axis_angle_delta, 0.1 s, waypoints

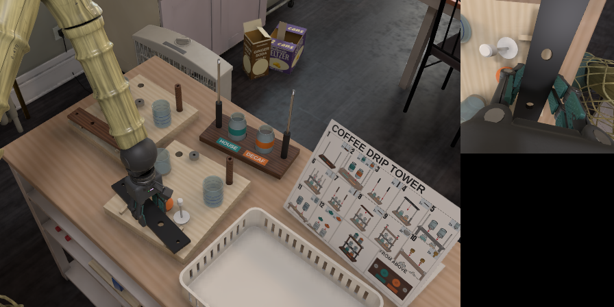R 456 -373 975, 0 0 -100, -89 45 0, 55. Base. Camera -210 -840 2089, 63 22 -75, 35 -94 2

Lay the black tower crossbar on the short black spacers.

position: 5.2 -1.9 9.6; rotation: 0.29 -0.16 -0.94 0.9; gripper: 4.1
